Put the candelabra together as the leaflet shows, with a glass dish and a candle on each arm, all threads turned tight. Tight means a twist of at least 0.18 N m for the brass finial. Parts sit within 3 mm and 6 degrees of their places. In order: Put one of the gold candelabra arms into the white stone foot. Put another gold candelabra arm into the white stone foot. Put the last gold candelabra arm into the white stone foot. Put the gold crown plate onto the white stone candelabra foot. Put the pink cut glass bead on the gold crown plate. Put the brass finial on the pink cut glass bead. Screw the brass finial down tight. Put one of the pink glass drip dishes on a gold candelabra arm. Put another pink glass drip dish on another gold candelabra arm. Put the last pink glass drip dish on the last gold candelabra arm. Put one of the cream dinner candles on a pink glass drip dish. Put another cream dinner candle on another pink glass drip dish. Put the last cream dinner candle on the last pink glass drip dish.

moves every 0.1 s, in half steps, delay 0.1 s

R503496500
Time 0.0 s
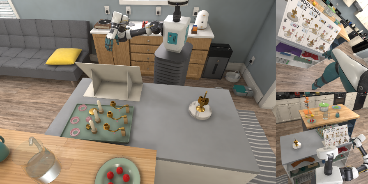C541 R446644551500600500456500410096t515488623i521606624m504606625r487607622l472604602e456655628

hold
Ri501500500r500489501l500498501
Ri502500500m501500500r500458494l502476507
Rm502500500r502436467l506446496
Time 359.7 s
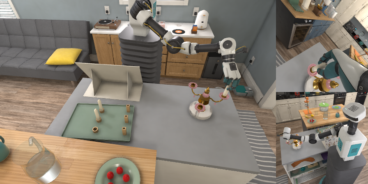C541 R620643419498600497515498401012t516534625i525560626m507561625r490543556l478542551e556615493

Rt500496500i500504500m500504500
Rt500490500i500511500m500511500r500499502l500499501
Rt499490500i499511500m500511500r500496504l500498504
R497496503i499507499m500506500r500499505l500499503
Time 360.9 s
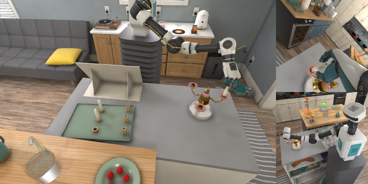C541 R620642419498600497515498401034t515522624i524572625m507572625r490541565l478540559e556615493

R494438497
R490438485500492500500
R481442468500482500500
R470450448500472500500
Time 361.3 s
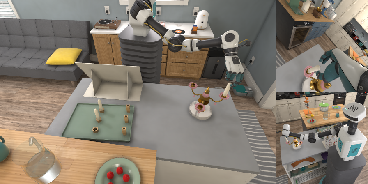C541 R620632417498600497517498402034t515522624i524572625m507572625r490540566l478540559e557611491

R463456432500466500500l500499500
R458480428500464500500
R461512431500464500500
R467538439500468500500
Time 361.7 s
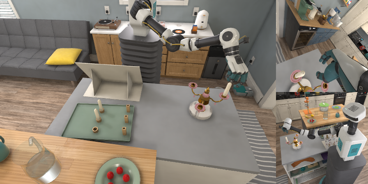C541 R614624406499600497535498406034t515522624i524572625m507572625r490540566l478539559e552606481

R473542451499474499500
R479536465499480499500
R483526477499486499500
R489514489499492499500
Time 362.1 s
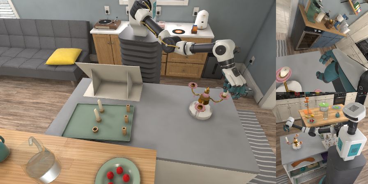C541 R608632394499600497554498416034t515522624i524572625m507572625r490540566l478539559e545605475

R494504497
hold
hold
hold
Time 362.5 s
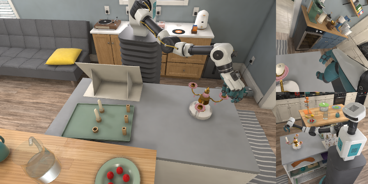C541 R607635391500600497558497419034t515522624i524572625m507572625r490540566l478539559e544604474

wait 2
B498500500
B492498499
B484496497
B475494495
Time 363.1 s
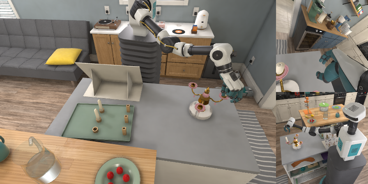C541 R605635391499600497558498419034t515522624i524572625m507572625r490540566l478539559e543605474

B467492493
B459490492
B453489491
B448488491
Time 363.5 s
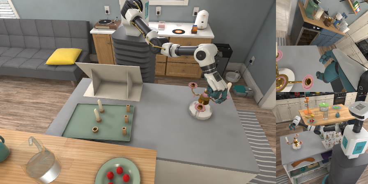C541 R585635390499600497556498417034t515522624i524572625m507572625r490540566l478539559e526605475

B444487490
B441486489
B439485488
R496496504 B438485488
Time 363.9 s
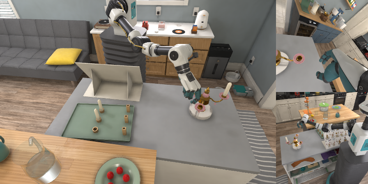C541 R554635391499600497554498416034t515522624i524572625m507572625r490540566l478539559e499605477

B439485488
B441486489
B444487489
B449488490
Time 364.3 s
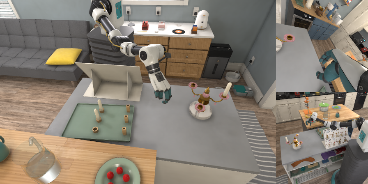C541 R521635392500600497551497414034t515522624i524572625m507572625r490540566l478539559e469605480

B455489492
B462491493
B469493494
B477495495
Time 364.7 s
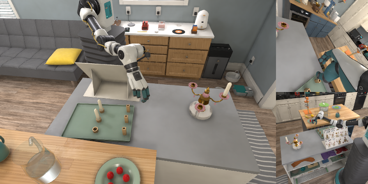C541 R499635394500600497549497413034t515522624i524572625m507572625r490540566l478539559e447605483

B485496497
hold
hold
hold
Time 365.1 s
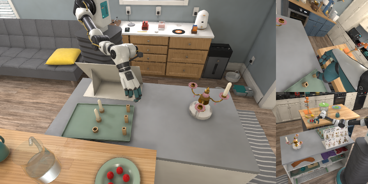C541 R490635394500600497548497412034t515522624i524572625m507572625r490540566l478539559e439605484

hold
hold
hold
R482494507500494500500
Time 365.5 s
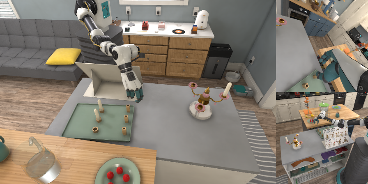C541 R491635394499600497548498412034t515522624i524572625m507572625r490540566l478539559e439605484

R472496509500486500500
R453496510500480500500
R439498513501474499500
R424498515501466499500
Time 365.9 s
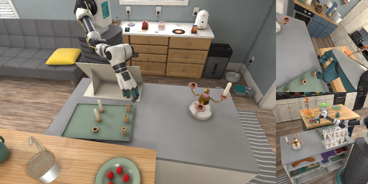C541 R486635395499600497555498416034t515522624i524572625m507572625r490540566l478539559e432608483

R415498515501460499500
R410504518503458500500
R410512518503458500500
R411522519503458500500
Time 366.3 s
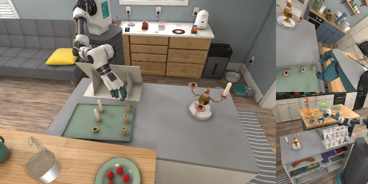C541 R468637397500600497577498436034t515522624i524572625m507572625r490540566l478539559e408612478

R411530519503458500500
R410542518504458499500
R410548518504460499500
R412554515501462499500
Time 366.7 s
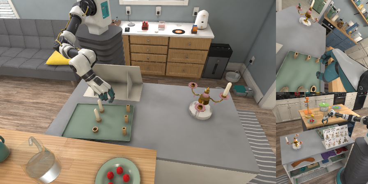C541 R450645400500600499592500461034t515522624i524572625m507572625r490540566l478539559e384604475

R418554515500464500500
R431552513500468500500
R446546512503474500500
R468542510503484500500
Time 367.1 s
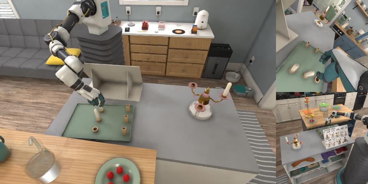C541 R435656402501600499599499484034t515522624i524572625m507572625r490540566l478539559e374596475

R486536509
R496522507
hold
hold
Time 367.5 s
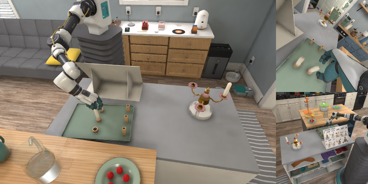C541 R432663403501600501599499489034t515522624i524572625m507572625r490540566l478539559e377600475

hold
hold
R501496504
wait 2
R500494506
hold
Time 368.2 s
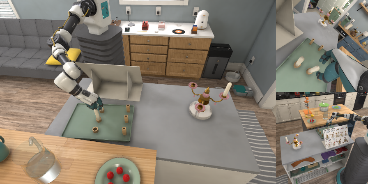C541 R432663403501600501599500489034t515522624i524572625m507572625r490540566l478539559e377600475

hold
hold
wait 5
R500512506
R500528506499500501500
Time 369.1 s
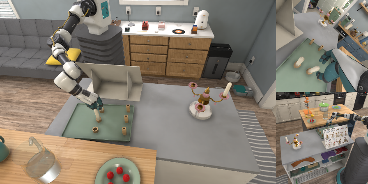C541 R432663403500600501599500489034t515522624i524572625m507572625r490540566l478539559e377600475

R501540507
R500538506
R500534506497500500500
R500528506
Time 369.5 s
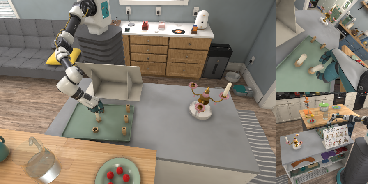C541 R432671403500600500599500489034t515522624i524572625m507572625r490540566l478539559e380605476

R500516506
hold
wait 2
Rt500504500i500497500m500495500
hold
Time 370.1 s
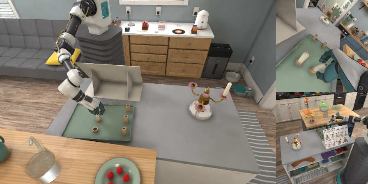C541 R432674403500600499599500489034t515522624i524572625m507572625r490540566l478539559e382608477

Rm500495500
Rt500503500i500497500m500495500
Rt500503500i500497500m500495500
Rm500495500
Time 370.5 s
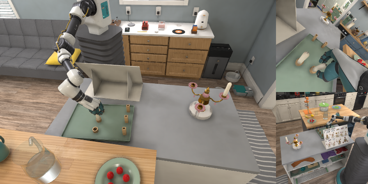C541 R432674403500600499599500489026t515526624i524569625m507566625r490540566l478539559e382608477

Rt500503500i500497500m500495500
Rt500503500i500497500m500495500
Rt500503500m500495500
Rt499498501i500497501m499500500
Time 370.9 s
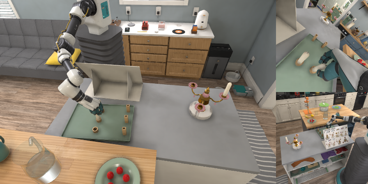C541 R432674403500600499599500489018t516529624i524565625m507560625r490540566l478539559e382608477

Rt499498500i500497500
Ri500496500m500501499
Ri500495500
hold
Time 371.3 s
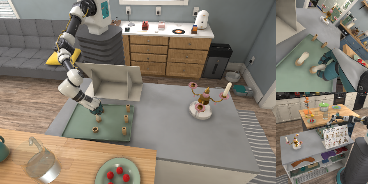C541 R432674403500600499599500489018t515527625i524561625m506560625r490540566l478539559e382608477

Ri500495500
Ri500494500
Ri500494500
Rt501506499i499499499m500499500
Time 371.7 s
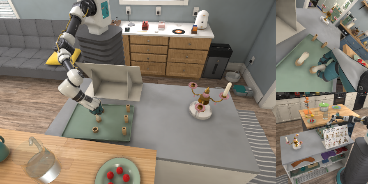C541 R432674403500600499599500489016t515527624i524556626m507560625r490540566l478539559e382608477

Rt501510498i499499498m500497499r500500497l501501498
hold
Ri499495498m500497499r500500497l501501497
Rt501507499m499496499r500500497
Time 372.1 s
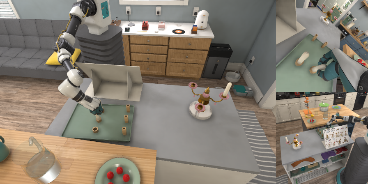C541 R432674403500600499599500489014t515529624i524557626m507559625r490540565l479539558e382608477

Rt501509498i498493498r500500497l500500498
Rt501510498m499495498r500500497l500500498
Rr500500497l500500498
R499492504m500496498l500501498
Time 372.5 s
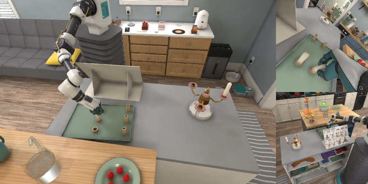C541 R432674403500600499599500489013t514530624i524556625m506558625r490540561l479540555e382608477

R499478504r500501497l500501498
R501462504
R506446503500502500500l500501498
R511440503r499501499
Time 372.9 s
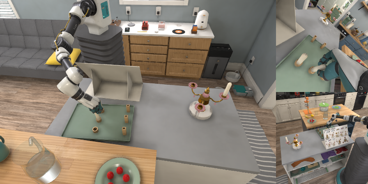C541 R432670403500600499599500489012t514530624i524556625m506558625r490541557l478541552e380606477

R527432496500508500500
R542432491500512500500
R549436490500512500500r500502499
R545446491500512500500
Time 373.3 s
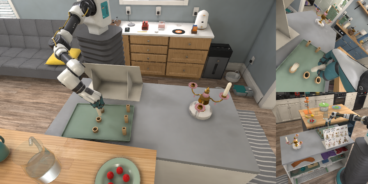C541 R438657401500600500599500483012t514530624i524556625m506558625r490542557l478542551e379601475

R534458494
R521470498500506500500
R510484501
hold
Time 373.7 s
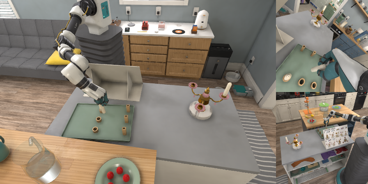C541 R445650400500600500597500477012t514530624i524556625m506558625r490543556l478542551e384602474

hold
hold
B504501501
B510502503
B516504505
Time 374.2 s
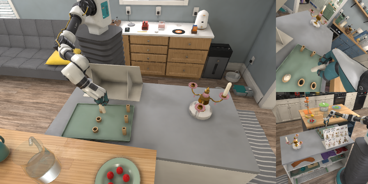C541 R445650399500600500597500477012t514530624i524556625m506558625r490543556l478542551e385603474

B523506507
B530508509
B535510510
B539511511
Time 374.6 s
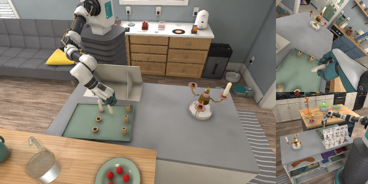C541 R458650398500600500598500479012t514530624i524556625m506558625r490543556l478542551e397603472

B543512513
B547513514
B549513515
B550513515
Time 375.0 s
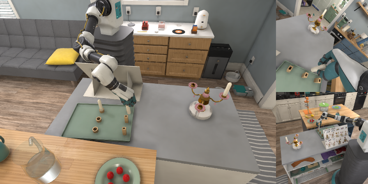C541 R484650397500600500599500483012t514530624i524556625m506558625r490543556l478542551e420603468

B551514515
B550514515
B547513514
B545512513
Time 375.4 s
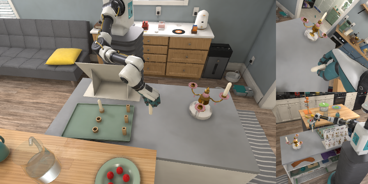C541 R512650396500600500599500487012t514530624i524556625m506558625r490543556l478542551e447603464

B542511512
B538510511
B532509510
B526507508
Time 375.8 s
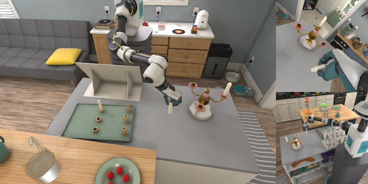C541 R541650396500600500600500491012t514530624i524556625m506558625r490543556l478542551e471603462

B520505506
B513503504
B506502502
hold
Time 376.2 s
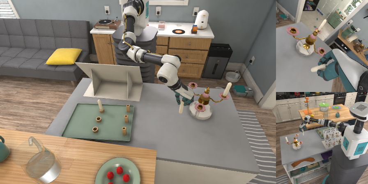C541 R555650397500600500600500493012t514530624i524556625m506558625r490543556l478542551e482602461

hold
hold
hold
hold
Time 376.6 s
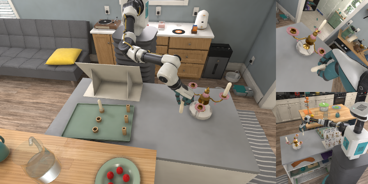C541 R554650397500600500600500493012t514530624i524556625m506558625r490543556l478542551e483602461

R513482504499502501500
R524464504499506501500
R538440504497510500500
R551430505496512501500
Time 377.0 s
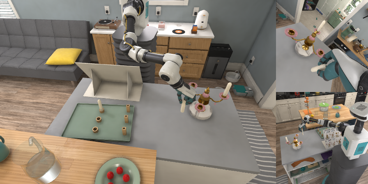C541 R556649397500600499600500492012t514530624i524556625m506558625r490543556l478542551e485603462

R566426504494516503500
R579434505494520503500t500511497
R581458504494520503500t501513496i499493497m500495498
R572484504494518503500t501514496i499492497
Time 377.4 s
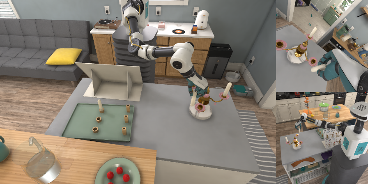C541 R567636397498600497598501482012t514530624i524556625m506558625r490543556l478542551e499604463

R548510505t502514496m500494498
R518522504497504500500
R500518503t502512497i498493498
Rt502510498i498494499m500495498
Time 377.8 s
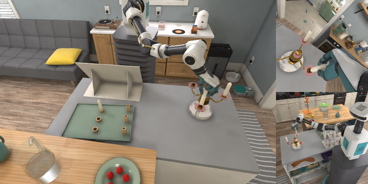C541 R580635397497600495596502473012t513530624i524556625m506559625r490543556l478542551e512606467

Ri498494498
hold
hold
hold
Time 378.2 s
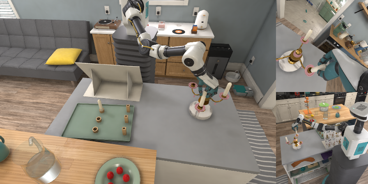C541 R580636397497600494596501472012t514530625i524556626m506559625r490543556l478542551e512606467

hold
R497496503
hold
hold
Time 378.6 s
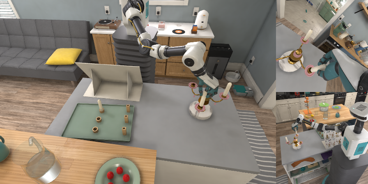C541 R580636397497600494596501472012t514530625i524556626m506559625r490543556l478542551e512606467

R499500504
R497504503501502499500
R497508503
R496508501500500500500
R496510504
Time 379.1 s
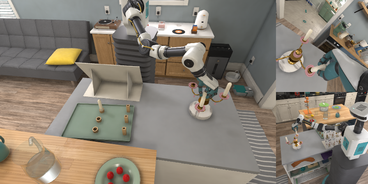C541 R580637397497600495596501472012t514530625i524556626m506559625r490543556l478542551e512607468

R497508506
Rt503511497
R497504503t503513497m499495498
Rt503514496i499493498m499494498
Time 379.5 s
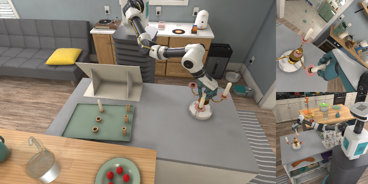C541 R580639397497600495596501472012t514530625i524555625m506558625r490543556l478542551e511607468

Rt503515495i498492497m500494497
Rm500494497
R497498503t502514496
R497486503
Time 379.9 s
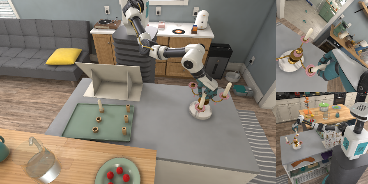C541 R580639397497600495596501472012t515530624i524556626m506558625r490543556l478542551e512607468

R497480503
Rt502512497i499493498m500495498
Rt502510498i499494498m500496499
hold
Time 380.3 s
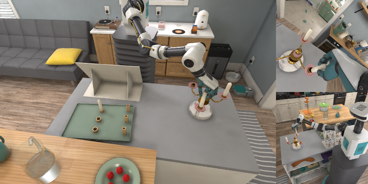C541 R580637397497600495596501472012t514530624i524556626m506558625r490543556l478542551e512606467

hold
hold
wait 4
R499496504503500500500
R500500506
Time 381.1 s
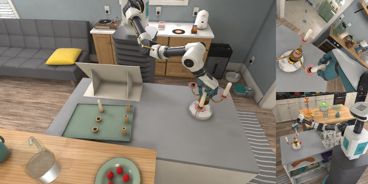C541 R580637397497600495596501472012t515530625i524556626m506558625r490543556l478542551e512606467

R500504506503500500500
R499508504
R497508503
R496506504
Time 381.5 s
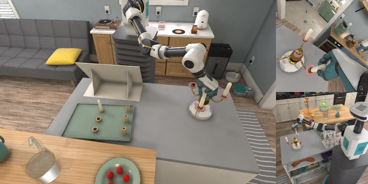C541 R580638397497600497596502472012t515530625i524556626m506558625r490543556l478542551e513606468

R497502506
hold
hold
R499502504
